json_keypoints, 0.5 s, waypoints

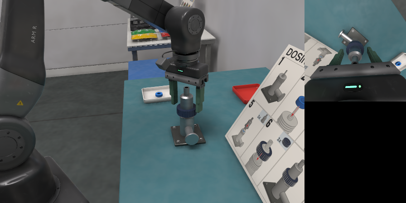R 505 -117 110, 0 0 -100, -13 99 0, 74. Camera 16 -578 461, 56 70 -45, 76 -65 -7
{"arm": {"points": [505.8, -117.6, 230.4, 511.8, -164.0, 110.3, 499.1, -70.9, 110.5]}}

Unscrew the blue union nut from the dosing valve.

{"arm": {"points": [505.6, -118.1, 215.5, 508.4, -150.7, 95.4, 501.8, -85.0, 95.6]}}
